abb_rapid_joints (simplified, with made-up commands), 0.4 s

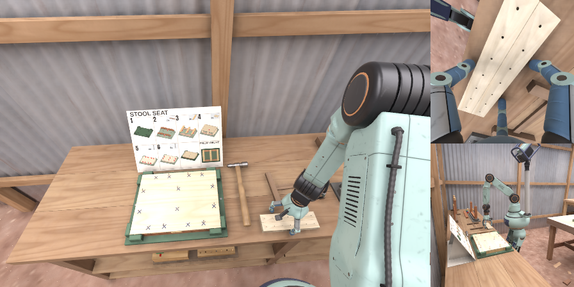R joints 19 42 132 31 2 -48, 310 -113 798, -1 0 -100, 100 -3 -1, 104, tips 0 -61 147, 52 30 147, -52 30 147. Torso joints 313. Base. Head -5 48. Camera 48 203 1564, 67 -6 -74, -9 -100 0
MoveAbsJ [18.7,41.6,132.4,30.7,2.4,-47.8], v10, fine, tool0;
g_MoveTo 104.5;
Set_thumb [0.0,-60.6,147.0];
Set_index [51.8,30.1,146.8];
Set_middle [-52.4,29.9,146.7];
Set_torso [313.1];
Set_base [0.0,0.0,0.0];
Set_head [-4.9,48.0];

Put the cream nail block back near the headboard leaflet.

MoveAbsJ [18.8,41.9,132.3,35.0,2.2,-52.2], v50, fine, tool0;
g_MoveTo 99.3;
Set_thumb [0.0,-55.6,147.0];
Set_index [48.0,28.2,146.7];
Set_middle [-48.4,27.9,146.7];
Set_base [0.0,0.2,0.0];
